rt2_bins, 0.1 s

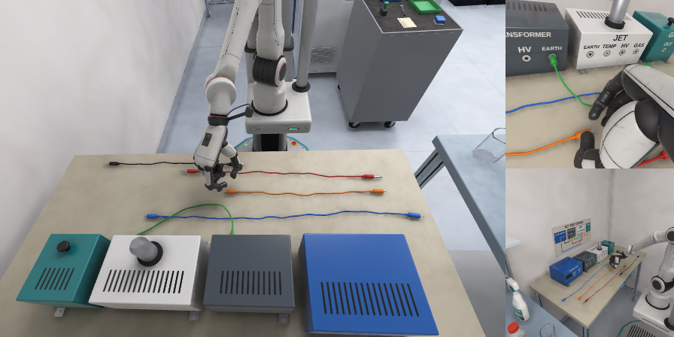R 536 -134 903, 22 30 -93, 78 -62 -1, 10, tips 24 44 154, 25 89 156, 9 62 105, -14 58 93, -30 56 85. Base. Camera 955 -2 1564, -58 -7 -81, -3 100 -6

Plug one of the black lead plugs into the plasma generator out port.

0 122 127 127 129 128 136 237 128 128 128 128 128 128 128 128 128 128 128 128 128 128 128 128 128 128
